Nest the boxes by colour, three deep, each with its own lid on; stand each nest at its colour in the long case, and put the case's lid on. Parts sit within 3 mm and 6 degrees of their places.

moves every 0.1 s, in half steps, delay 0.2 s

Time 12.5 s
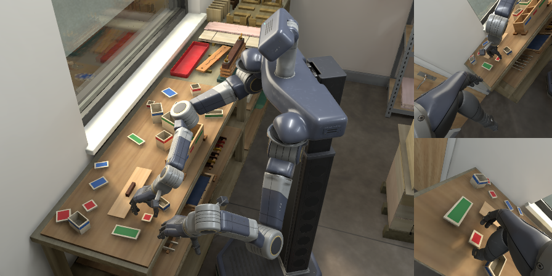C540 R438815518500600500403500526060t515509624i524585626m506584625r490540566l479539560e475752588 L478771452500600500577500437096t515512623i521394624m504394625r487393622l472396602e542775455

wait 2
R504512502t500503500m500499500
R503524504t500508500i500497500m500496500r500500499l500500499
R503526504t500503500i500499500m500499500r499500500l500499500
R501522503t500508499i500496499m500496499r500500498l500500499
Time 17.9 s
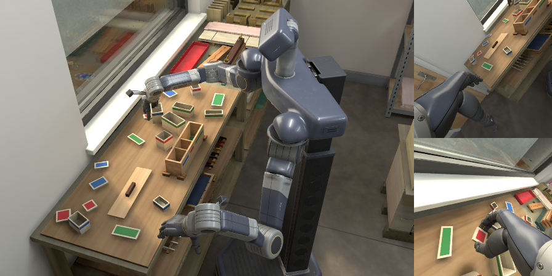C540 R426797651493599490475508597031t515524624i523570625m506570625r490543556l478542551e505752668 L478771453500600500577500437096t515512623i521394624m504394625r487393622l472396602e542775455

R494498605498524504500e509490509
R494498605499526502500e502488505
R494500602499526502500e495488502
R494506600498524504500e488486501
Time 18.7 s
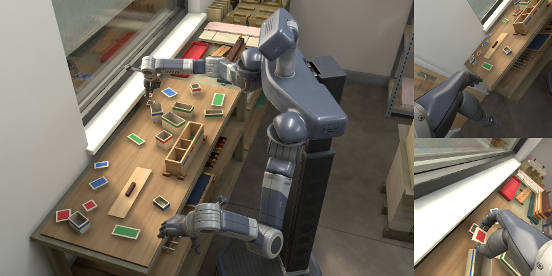C540 R423801699486599490513511598031t515523624i524569625m506570625r490543556l478542551e506747670 L478771453500600500577500437096t515512623i521394624m504394625r487393622l472396602e542775455

R501544512
R504528502
R503514499
R501504498
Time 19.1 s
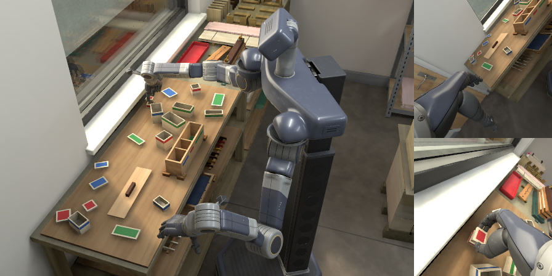C540 R422810704486599491516511598031t515523624i524569625m506570625r490543556l478542551e503750668 L478771453500600500577500437096t515512623i521394624m504394625r487393622l472396602e542775455

R501502498499500502500
hold
hold
hold
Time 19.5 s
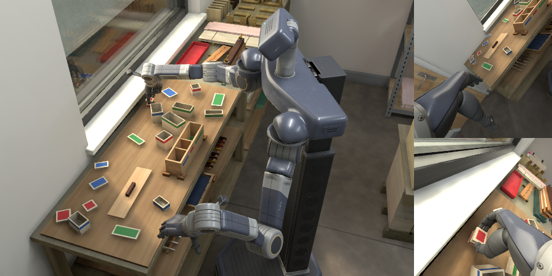C540 R422812704485598491516511598031t515523624i524569625m506570625r490543556l478542551e503751668 L478771453500600500577500437096t515512623i521394624m504394625r487393622l472396602e542775455

hold
R504498497
R504498496
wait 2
R503498499t503522494
hold
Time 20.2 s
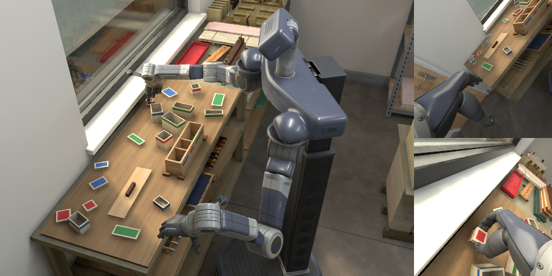C540 R422812703485598491516511598031t515523624i524569625m506570625r490543556l478542551e504751668 L478771453500600500577500437096t515512623i521394624m504394625r487393622l472396602e542775455

R503498499500502500500
R503500499501504498500
R503500499502504496500
R503502499502504496500
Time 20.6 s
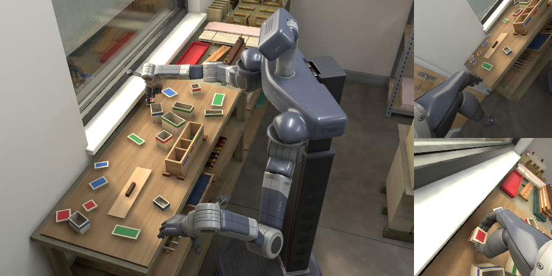C540 R422812703485598491517511598031t515523624i524569625m506570625r490543556l478542551e504751668 L478771453500600500577500437096t515512623i521394624m504394625r487393622l472396602e542775455

R502506501
R505504503
R508502502501500498500
R504504500506500492500
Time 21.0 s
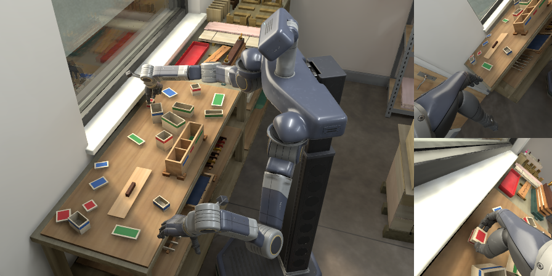C540 R423813704487599493519510598031t515523624i524569625m506570625r490543556l478542551e502751666 L478771453500600500577500437096t515512623i521394624m504394625r487393622l472396602e542775455

R497508496511500483500
R494512495512500481500
R495516493510500485500
R497512496506500492500
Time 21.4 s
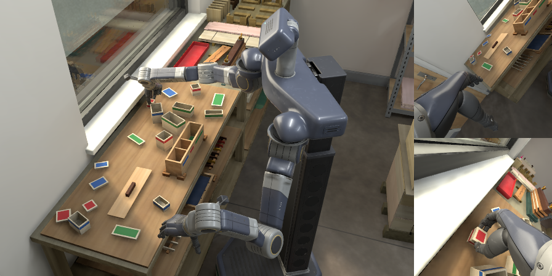C540 R423815704495600498520503598031t515523624i524569625m506570625r490543556l478542551e498751664 L478770453500600500577500437096t515512623i521394624m504394625r487393622l472396602e542775455

hold
hold
hold
R503482499
R501452498500500500500e504474518
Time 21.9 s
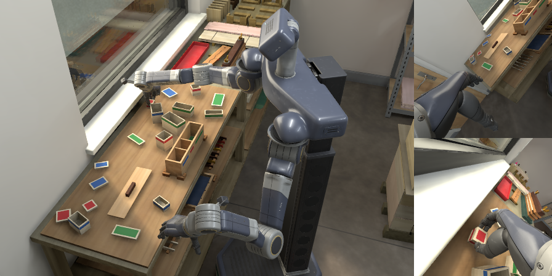C540 R422816704501600502520498598031t515523624i524569625m506570625r490543556l478542551e493750660 L478771452500600500577500436096t515512623i521394624m504394625r487393622l472396602e542775455

R502424501e504464522
R503410499e508464520
R503402499e503460517
R499400497500498500500
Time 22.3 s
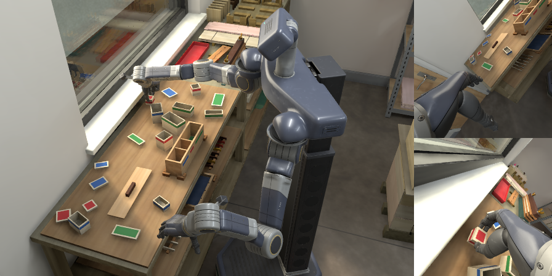C540 R422807703501600502520497598031t515523624i524569625m506570625r490543556l478542551e494745663 L478771453500600500577500436096t515512623i521394624m504394625r487393622l472396602e542775455

R497398496498494499500
R494400495498492499500
R490406493500486500500
R486416488500478500500e497456505
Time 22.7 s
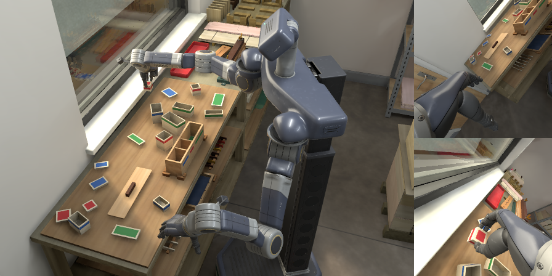C540 R421785703501600502518498598031t515523624i524569625m506570625r490543556l478542551e495736667 L478771453500600500577500437096t515512623i521394624m504394625r487393622l472396602e542775455

R482444487498472499500
R479472487497468501500
R478490487497468501500
R479498487499470502500
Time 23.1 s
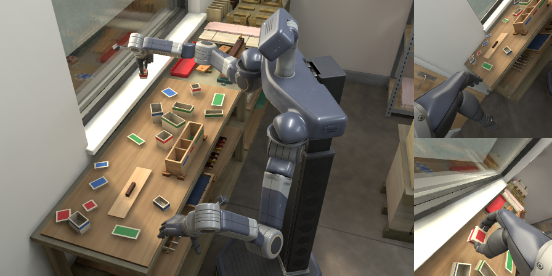C540 R418767701501600502502498600031t515523624i524569625m506570625r490543556l478542551e495728668 L478771453500600500577500437096t515512623i521394624m504394625r487393622l472396602e542776455

R485500490500476500500
R492498494500484500500
R496498496499492502500
hold
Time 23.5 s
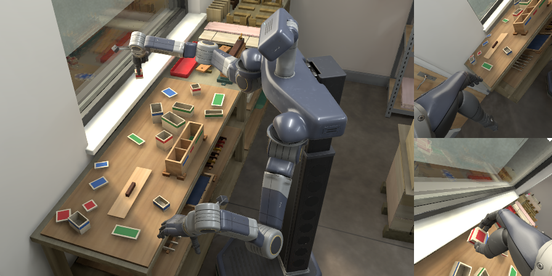C540 R413767698501600501480500598031t515523624i524569625m506570625r490543556l478542551e497728669 L478771453500600500577500436096t515512623i521394624m504394625r487393622l472396602e542775455

R503498499
hold
B500500499
B501502492
B502507480
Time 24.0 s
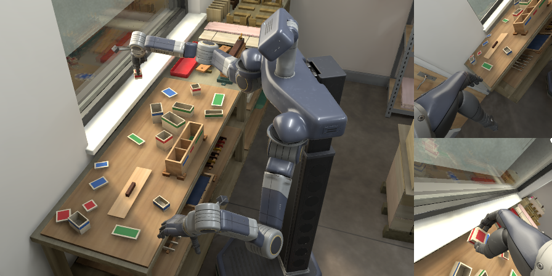C540 R412766698500600500477500597031t515523624i524569625m506570625r490543556l478542551e497729670 L478771453500600500577500436096t515512623i521394624m504394625r487393622l472396602e542775455

B503511465
B503515452
B504518442
B506520435
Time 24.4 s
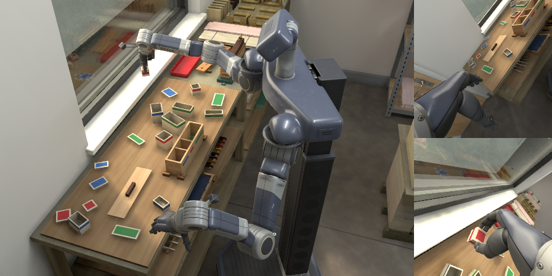C540 R423767707500600500485500599031t515523624i524569625m506570625r490543556l478542551e503729671 L469771457500600500572500431096t515512623i521394624m504394625r487393622l472396602e535776454

R504498497 B507521431
B506522429
B506521431
B506519437
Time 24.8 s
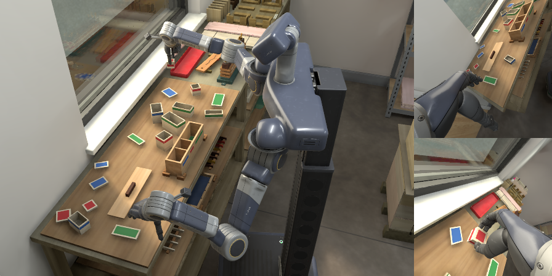C540 R459767726500600500508500600031t515523624i524569625m506570625r490543556l478542551e531729673 L447771472500600500554500416096t515512623i521394624m504394625r487393622l472396602e508775455

B505517445
B503514455
B502510468
B501505483
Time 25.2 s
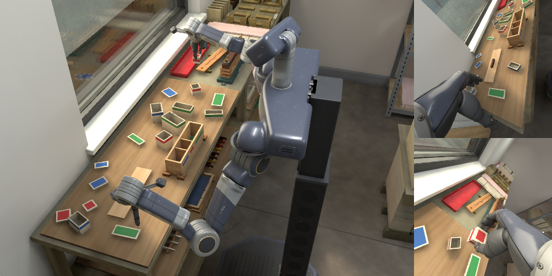C540 R486766734500600500524500597031t515523624i524569625m506570625r490543556l478542551e547729671 L433771486500600500540500408096t515512623i521394624m504394625r487393622l472396602e493775459

hold
hold
hold
hold
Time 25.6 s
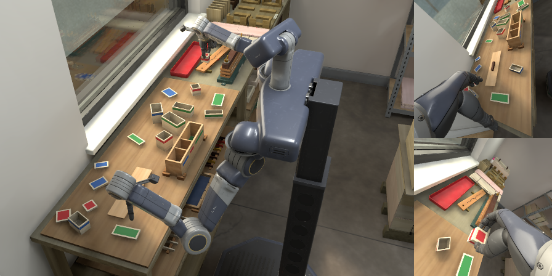C540 R494766735500600500528500596031t515523624i524569625m506570625r490543556l478542551e554729669 L430771490500600500536500407096t515512623i521394624m504394625r487393622l472396602e486775461

hold
R495498497499492502500
R488498496498484504500
R483498498497476505500
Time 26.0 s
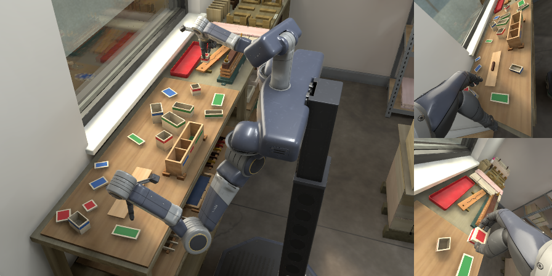C540 R494766736500600500527500596031t515523624i524569625m506570625r490543556l478542551e554729669 L430771490500600500536500407096t515512623i521394624m504394625r487393622l472396602e487775461

R479498498496470507500
R474500498496466509500
R472504497495464506500
R474522498495464506500
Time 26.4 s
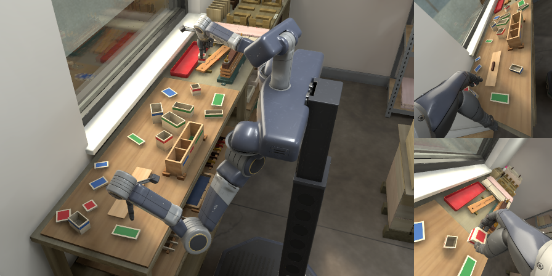C540 R489766735496600497507503600031t515523624i524569625m506570625r490543556l478542551e555730669 L430771490500600500536500407096t515512623i521394624m504394625r487393622l472396602e487776461

R472544497495466506500
R479574498496474504500e494534495
R483596498496484503500e491540491
R492600498498492504500e492548489
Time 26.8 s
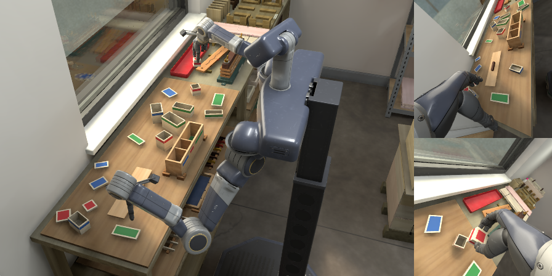C540 R482774735493599491481508598031t515523624i524569625m506570625r490543556l478542551e555734669 L430771490500600500536500407096t515512623i521394624m504394625r487393622l472396602e487776461

R496590498499496502500e490542488
R499570497e489530490
R502548496502498501500
R502528496
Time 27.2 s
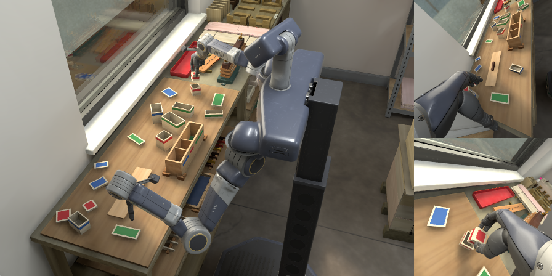C540 R480795735493599488475509596031t515523624i524569625m506570625r490543556l478542551e554743667 L430771490500600500536500407096t515512623i521394624m504394625r487393622l472396602e487776461

R503514499
hold
R501500498
hold
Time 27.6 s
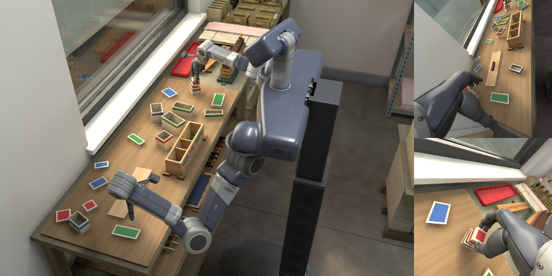C540 R480801735493599489474509596031t515523624i524569625m506570625r490543556l478542551e553747665 L430771490500600500536500407096t515512623i521394624m504394625r487393622l472396602e487775461

hold
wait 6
R501500498499500497500
R500504500
R500506500499500497500
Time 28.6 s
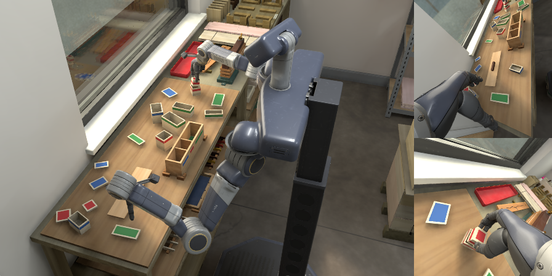C540 R480802735493599489474509596031t515523624i524569625m506570625r490543556l478542551e553747665 L430771490500600500536500407096t515512623i521394624m504394625r487393622l472396602e487775461

R503506499
R504502502
R505502503503500499500
R502506496512500495500
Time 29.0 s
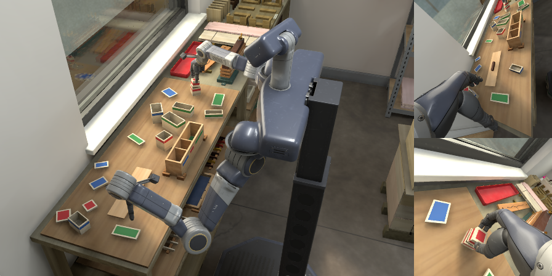C540 R480803735495599488474510596031t515523624i524569625m506570625r490543556l478542551e551747665 L430771490500600500536500407096t515512623i521394624m504394625r487393622l472396602e487775461

R498510490518500491500
R496506489514500494500
hold
hold
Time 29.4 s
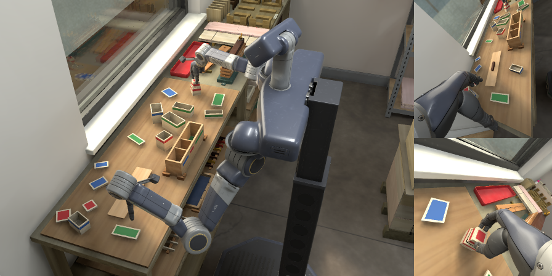C540 R480805735498600496474504597031t515523624i524569625m506570625r490543556l478542551e552748665 L430771490500600500536500407096t515512623i521394624m504394625r487393622l472396602e487775461

hold
R502508496504500497500
R499518493506500496500
R497520492
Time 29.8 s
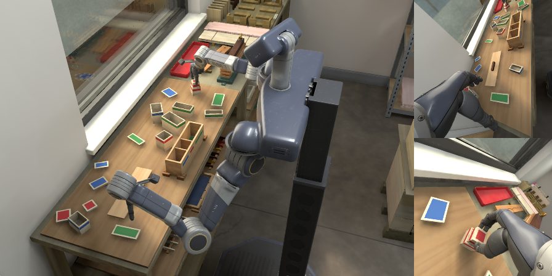C540 R480805735499600498474501597031t515523624i524569625m506570625r490543556l478542551e553749665 L430771490500600500536500407096t515512623i521394624m504394625r487393622l472396602e487775461

R500516496
R503508499
hold
hold
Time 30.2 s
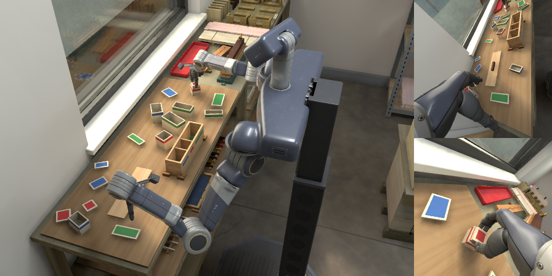C540 R479809734501600501474499597031t515523624i524569625m506570625r490543556l478542551e552751664 L430771490500600500536500407096t515512623i521394624m504394625r487393622l472396602e487775461

hold
Rt501511498i499495499m500495499
R501494498t500501500i500499500m500499500
Rt500499500i500501500m500501500
Rt500498500i500503500m500503500
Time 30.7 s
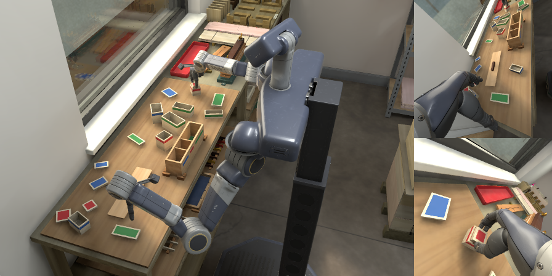C540 R479810734501600501474499597032t515523624i524570625m507570625r490543556l478542551e552751664 L430771490500600500536500407096t515512623i521394624m504394625r487393622l472396602e487775461

Rt500497500i500504500m500504500
Rt500497500i500504500m500504500
Rt500497500r500499502l500499501
Rr500500504l500499504
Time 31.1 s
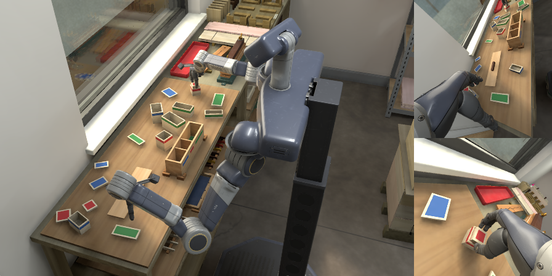C540 R479809734501600501474499597039t515520625i524573625m507574625r490543556l478542551e552751664 L430771490500600500536500407096t515512623i521394624m504394625r487393622l472396602e487775461

Rr500499505l500499503
Rr500497505l501499505 Lr500502500
Ri499501500r500497504l501499504 Li501500500m501500500r500520501l501508504
Rr500498503l501499504 Li502500500r501551487l503537506
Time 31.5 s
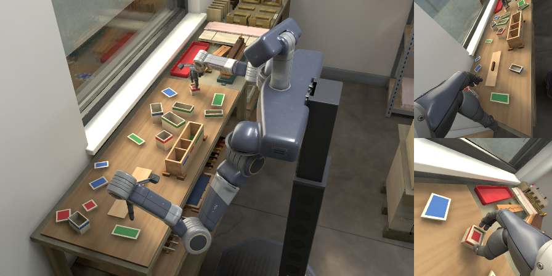C540 R479809734501600501474499597043t515518625i524575625m507576625r490543560l478540554e552751664 L430771490500600500536500407096t515512623i521394624m504394625r487393622l472396602e487775461

Rr500500502l500500502 Li502500500m502500500r502562457l507561486
Rr500500502 Lr502541448l506553460
Rl500500501 Lr502514463l504526456
Rr500501501 Lr501501487l500503474
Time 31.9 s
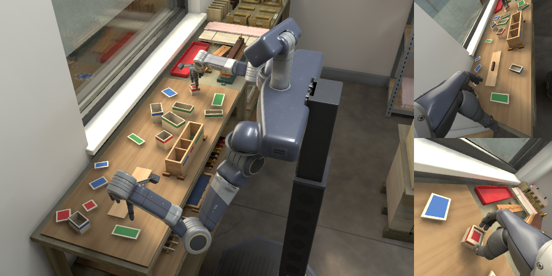C540 R479809734501600501474499597043t515517625i523576625m507576625r490540564l479539559e552751664 L430771490500600500536500407096t515512623i523395624m505394625r488446606l475436607e487775461

Ll500500492
R503494499 L500500500t500496501i500507501m500504500r500500496l500499495
R502474496 L485500512500496500500t500488501i500515501m500512500e494492495
R503450495e506476510 L467498526500494500500i501514501m500512500e486480488
